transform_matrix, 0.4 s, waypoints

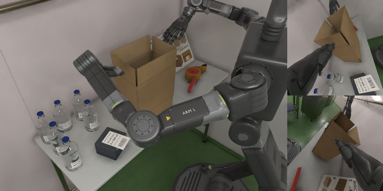R 404 -323 1098, 2 5 -100, 37 93 5, 28, tips 55 104 74, 27 141 100, 5 153 102, -18 145 97, -40 122 85. L 527 207 1099, 1 -6 -100, -18 98 -6, 29, tips 55 -104 74, 27 -143 97, 4 -153 102, -18 -145 98, -40 -123 85. Base. Camera 47 846 1705, 35 -69 -64, -90 -44 -2
right matrix: -0.929 0.370 0.016 0.404 0.371 0.927 0.048 -0.323 0.003 0.051 -0.999 1.098; gripper: 0.028; thumb: 0.055 0.104 0.074; index: 0.027 0.141 0.100; middle: 0.005 0.153 0.102; ring: -0.018 0.145 0.097; little: -0.040 0.122 0.085
left matrix: -0.984 -0.176 0.009 0.527 -0.176 0.983 -0.058 0.207 0.002 -0.058 -0.998 1.099; gripper: 0.029; thumb: 0.055 -0.104 0.074; index: 0.027 -0.143 0.097; middle: 0.004 -0.153 0.102; ring: -0.018 -0.145 0.098; little: -0.040 -0.123 0.085
base: 0.000 0.000 0.000

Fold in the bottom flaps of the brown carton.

right matrix: -0.926 0.377 0.020 0.406 0.377 0.925 0.051 -0.319 0.001 0.055 -0.999 1.098; index: 0.027 0.144 0.097; ring: -0.017 0.145 0.097
left matrix: -0.984 -0.176 0.008 0.525 -0.176 0.983 -0.057 0.203 0.002 -0.057 -0.998 1.099; thumb: 0.056 -0.103 0.075; index: 0.026 -0.143 0.097; middle: 0.005 -0.153 0.102
